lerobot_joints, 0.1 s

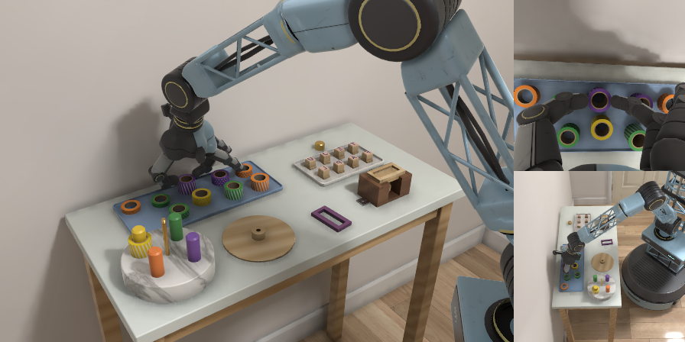R joints -3 29 -27 97 3 40 113, 760 -266 34, 21 -26 -94, -70 -71 4, 34, tips 0 -29 158, 30 124 157, 0 28 161, -30 124 157. Torso joints 272. Camera 368 702 676, 19 -83 -52, -98 -22 -1
{"j1.pos": -3.1, "j2.pos": 29.3, "j3.pos": -26.8, "j4.pos": 97.0, "j5.pos": 3.5, "j6.pos": 39.9, "j7.pos": 113.3, "grip.pos": 22, "thumb_x.pos": 0.0, "thumb_y.pos": -29.4, "thumb_z.pos": 158.3, "index_x.pos": 30.3, "index_y.pos": 124.5, "index_z.pos": 157.0, "middle_x.pos": 0.0, "middle_y.pos": 27.9, "middle_z.pos": 161.1, "ring_x.pos": -30.3, "ring_y.pos": 124.2, "ring_z.pos": 157.0, "t1.pos": 272.1}

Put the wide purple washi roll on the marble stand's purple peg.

{"j1.pos": -2.9, "j2.pos": 29.1, "j3.pos": -26.6, "j4.pos": 97.1, "j5.pos": 3.5, "j6.pos": 39.8, "j7.pos": 112.7, "grip.pos": 12, "thumb_x.pos": 0.0, "thumb_y.pos": -29.3, "thumb_z.pos": 157.9, "index_x.pos": 30.3, "index_y.pos": 120.5, "index_z.pos": 160.4, "middle_x.pos": 0.0, "middle_y.pos": 21.9, "middle_z.pos": 158.0, "ring_x.pos": -30.3, "ring_y.pos": 121.2, "ring_z.pos": 160.0, "t1.pos": 272.0}
